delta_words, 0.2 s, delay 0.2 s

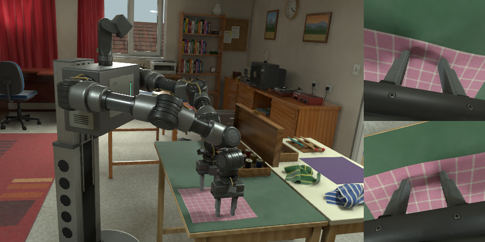R 191 626 1018, 0 100 0, -97 0 -23, 48. L 145 626 1209, 0 100 0, 97 0 23, 48. Base. Camera 642, 1 27 96, 100 -5 0

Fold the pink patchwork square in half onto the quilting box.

R left 1 down 4 L down 4 B500500500
